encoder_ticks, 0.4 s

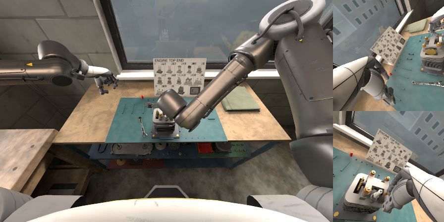R joints 103 36 -111 139 52 -88 150, 494 -29 209, 3 1 -100, 95 -31 3, 1, tips 18 38 122, 19 62 123, 7 47 71, -11 45 63. L joints 85 89 -90 129 77 -40 31, 581 288 296, 0 0 -100, -81 58 0, 13, tips 16 -30 123, 18 -72 124, 7 -47 80, -11 -44 71. Torso joints 825. Base. Head 0 50. Camera 133 2 669, 64 0 -77, 0 -100 0
3215,2454,790,3631,2636,1050,3756,1,18,38,122,19,62,123,7,47,71,-11,45,63,3018,3064,1026,3519,2923,1598,2401,13,16,-30,123,18,-72,124,7,-47,80,-11,-44,71,825,0,0,2048,2047,2617

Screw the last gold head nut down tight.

3214,2473,772,3641,2581,1082,3693,1,18,38,122,19,63,122,7,47,71,-11,45,63,3019,3063,1027,3520,2921,1597,2405,13,16,-30,123,18,-72,124,7,-47,80,-11,-44,71,825,0,0,2048,2047,2617
